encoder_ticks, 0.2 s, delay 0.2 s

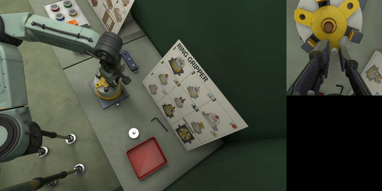R joints -79 113 72 116 -118 -94 -156, 608 99 131, 1 0 -100, 91 41 1, 18. Torso joints 612. Base. Camera 537 -190 760, 24 27 -93, 90 -42 11
1146,3334,2868,3372,701,976,269,18,612,0,0,2048

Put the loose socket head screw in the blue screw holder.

1162,3295,2849,3369,721,937,445,19,612,0,0,2048
